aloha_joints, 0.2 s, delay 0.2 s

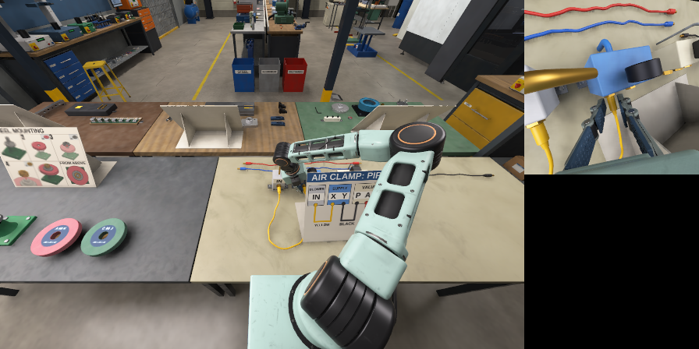R joints 43 72 67 115 -99 84 71, 494 -64 61, 12 -44 -89, -2 -90 44, 28. Torso joints 456. Base. Head 0 49. Camera -1 135 729, 66 0 -75, 0 -100 0
[0.748, 1.257, 1.170, 2.007, -1.721, 1.473, 1.234, 0.20, 0.456, 0.000, 0.000, 0.000, 0.000, 0.851]

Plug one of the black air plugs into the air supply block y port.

[0.753, 1.252, 1.193, 2.009, -1.708, 1.491, 1.226, 0.20, 0.456, 0.000, 0.000, 0.000, -0.001, 0.851]
